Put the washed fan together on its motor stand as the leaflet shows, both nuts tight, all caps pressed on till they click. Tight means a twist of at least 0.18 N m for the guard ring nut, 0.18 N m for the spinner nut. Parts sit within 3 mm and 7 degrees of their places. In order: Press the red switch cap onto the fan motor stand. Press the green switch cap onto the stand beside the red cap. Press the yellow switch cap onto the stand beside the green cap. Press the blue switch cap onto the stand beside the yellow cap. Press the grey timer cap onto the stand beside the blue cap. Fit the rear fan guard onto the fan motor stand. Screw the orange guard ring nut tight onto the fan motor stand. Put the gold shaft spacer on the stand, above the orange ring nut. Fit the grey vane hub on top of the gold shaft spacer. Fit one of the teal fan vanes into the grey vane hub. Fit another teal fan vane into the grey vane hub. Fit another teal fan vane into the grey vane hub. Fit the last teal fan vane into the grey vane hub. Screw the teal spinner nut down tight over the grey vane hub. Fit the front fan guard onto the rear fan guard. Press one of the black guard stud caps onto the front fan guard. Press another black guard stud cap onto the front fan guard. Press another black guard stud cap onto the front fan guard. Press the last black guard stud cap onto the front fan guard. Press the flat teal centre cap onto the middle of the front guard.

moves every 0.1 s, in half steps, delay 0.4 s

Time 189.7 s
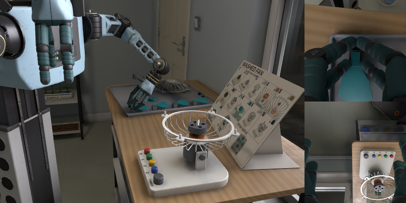C520 R456526371500600500474500597112t519434631i519566631m481566631r481434631e387491345 L477607537440578480467499594000t518507631i519494631m481487631r481514631e458522584

L498478500
L498472500t500498499
L500466500500502500500
L505460492500512500500
L512452483500526500500i500503498
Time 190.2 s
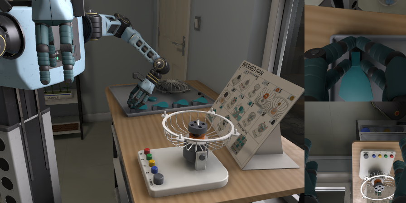C520 R456526371500600500474500597112t519434631i519566631m481566631r481434631e387491345 L477606537440578480467499594000t518507631i519494631m481488631r481515631e457522584

L526448464500556500500
L541446448500582500500
L553446433500606500500
L560446424500618500500
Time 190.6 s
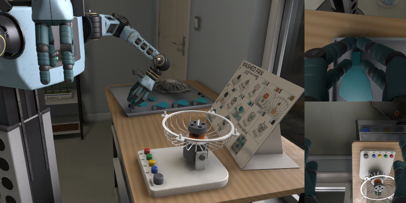C520 R456526371500600500474500597112t519434631i519566631m481566631r481434631e387491345 L478601537440578481468499595000t518507631i519495631m481488631r481515631e455522584

L564446418500626500500
L565448416500628500500e634482383
L565448416500628500500e617474373
L565450414500628500500e599452373
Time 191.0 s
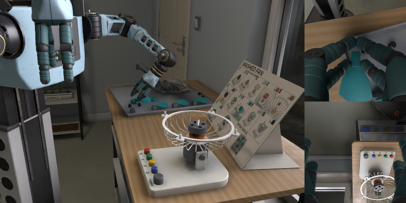C520 R456526371500600500474500597112t519434631i519566631m481566631r481434631e387491345 L483594531437578503503499600000t518507631i519494630m481488631r481515631e468521580

L567448416500628498500e582436367
L567448416500630498500e561422373
L567450416500628498500e542420386
L563454414500628498500e526430404
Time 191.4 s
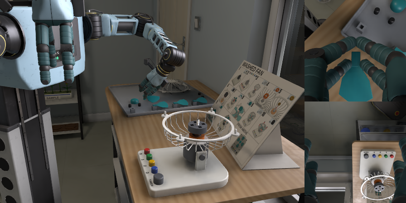C520 R456526371500600500474500597112t519434631i519566631m481566631r481434631e387491345 L493586519452578541564499577000t518507631i519494630m481488631r481515631e489519563

L559458411500628500500e514440421
L555462407498630500500
L552466405498630500500
L546472400498630500500
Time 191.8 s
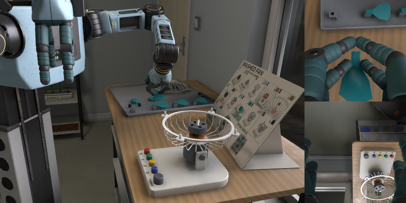C520 R456526371500600500474500597112t519434631i519566631m481566631r481434631e387491345 L505578507488578561598499520000t518507631i519494630m481488631r481515631e500509544

L540476398498630498500
L537480395498630498500
L533484393498630500500
L529486392498630500500
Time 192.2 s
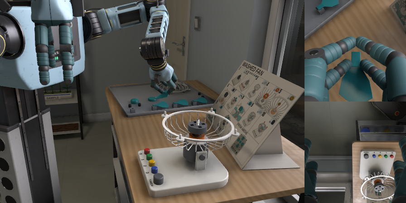C520 R456526371500600500474500597112t519434631i519566631m481566631r481434631e387491345 L515572493529578555589499454000t518507631i519494630m481488631r481515631e502500533

L525488392496630500500
L523490390496630500500
L521490390496630502500
L521490392496632502500e490510541
